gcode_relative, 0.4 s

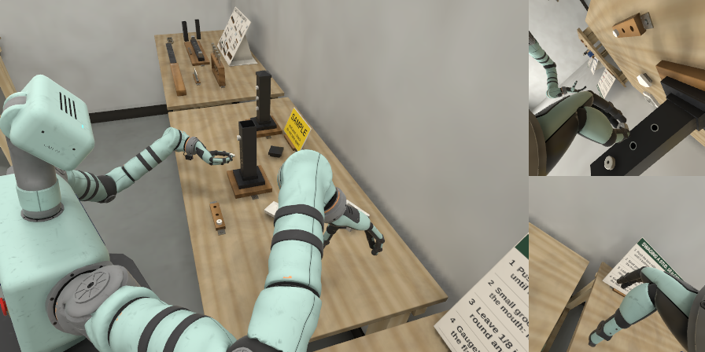R 492 -384 333, 0 0 -100, 77 -64 0, 81, tips 13 -10 103, 18 89 104, 3 90 105. L 625 232 147, 91 -38 -14, 39 92 1, 10, tips 13 -27 104, 19 -48 106, 3 -51 105. Base. Camera 85 -630 850, 50 61 -61, 78 -63 1

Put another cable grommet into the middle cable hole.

T2 G91 G1 X23.2 Y2.9 Z8.3 A-3.4 B-6.3 C0.8 S0.0
T2 M100 (thumb) 0.2 4.1 1.9
T2 M100 (index) 0.5 -1.7 0.9
